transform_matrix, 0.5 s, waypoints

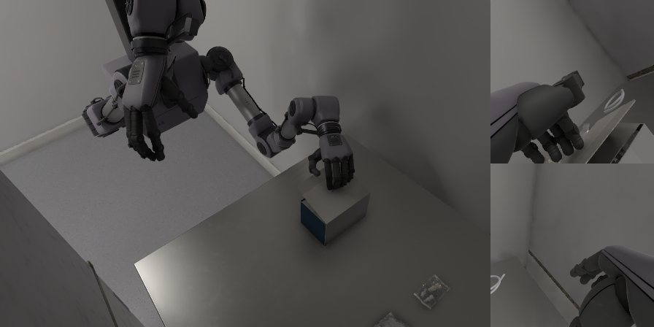R 596 -153 1325, 26 13 -96, 45 -89 0, 96, tips 15 -12 123, 26 105 124, 5 106 125, -16 106 122, -40 102 103. L 681 174 988, 49 -31 -82, -69 43 -58, 0, tips 55 -91 68, 20 -47 121, 5 -48 120, -11 -47 116, -29 -49 106. Camera 1104 -281 1753, -61 31 -73, 56 82 -12
right matrix: 0.855 0.449 0.260 0.596 0.429 -0.894 0.132 -0.153 0.292 -0.001 -0.957 1.325; gripper: 0.096; thumb: 0.015 -0.012 0.123; index: 0.026 0.105 0.124; middle: 0.005 0.106 0.125; ring: -0.016 0.106 0.122; little: -0.040 0.102 0.103
left matrix: -0.531 -0.694 0.487 0.681 -0.848 0.433 -0.307 0.174 0.002 -0.575 -0.818 0.988; gripper: 0.000; thumb: 0.055 -0.091 0.068; index: 0.020 -0.047 0.121; middle: 0.005 -0.048 0.120; ring: -0.011 -0.047 0.116; little: -0.029 -0.049 0.106

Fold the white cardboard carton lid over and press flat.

right matrix: 0.855 0.449 0.261 0.597 0.429 -0.894 0.132 -0.153 0.293 -0.001 -0.956 1.325
left matrix: -0.530 -0.696 0.485 0.676 -0.848 0.434 -0.305 0.174 0.002 -0.573 -0.820 0.964; index: 0.020 -0.048 0.121; little: -0.028 -0.049 0.106
